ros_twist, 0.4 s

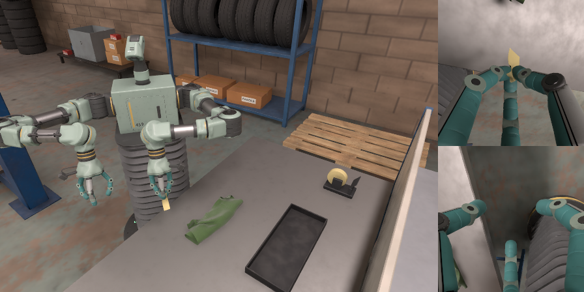R 432 -223 139, 27 0 -96, -96 0 -27, 70, tips 0 -43 147, 38 22 147, -37 21 147. L 478 19 132, 31 0 -95, 95 0 31, 0, tips 0 10 147, 6 -2 147, -4 -3 148. Base. Camera 1300 41 854, -82 20 -54, 24 97 -1

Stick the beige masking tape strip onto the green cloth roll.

right_twist: {linear: {x: 0.000, y: 0.000, z: 0.000}, angular: {x: 0.00, y: 0.00, z: 0.00}}
right_gripper: {position: 0.070}
right_thumb: {thumb_x: 0.000, thumb_y: 0.000, thumb_z: 0.000}
right_index: {index_x: 0.000, index_y: 0.000, index_z: 0.000}
right_middle: {middle_x: 0.000, middle_y: 0.000, middle_z: 0.000}
left_twist: {linear: {x: 0.000, y: 0.000, z: 0.000}, angular: {x: 0.00, y: 0.00, z: 0.00}}
left_gripper: {position: 0.009}
left_thumb: {thumb_x: 0.000, thumb_y: 0.000, thumb_z: 0.000}
left_index: {index_x: 0.000, index_y: 0.000, index_z: 0.000}
left_middle: {middle_x: 0.000, middle_y: 0.000, middle_z: 0.000}
cmd_vel: {linear: {x: 0.116, y: -0.119}, angular: {z: 0.616}}
